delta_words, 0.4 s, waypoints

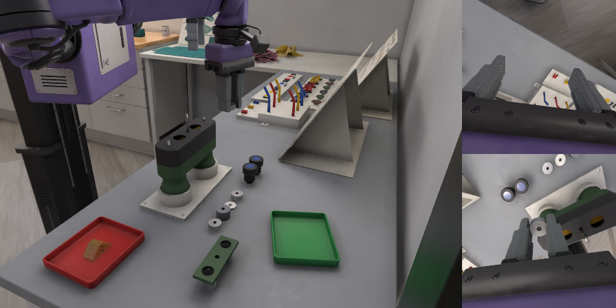R 1 220 662, 0 100 0, -69 1 -73, 24. L -100 155 1023, 0 100 0, 10 0 99, 94. Base. Camera 1269, 1 46 89, 100 -2 0

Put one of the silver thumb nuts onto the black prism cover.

R left 54 down 5 away 43 ccw 59 close 4 L right 0 B500500500
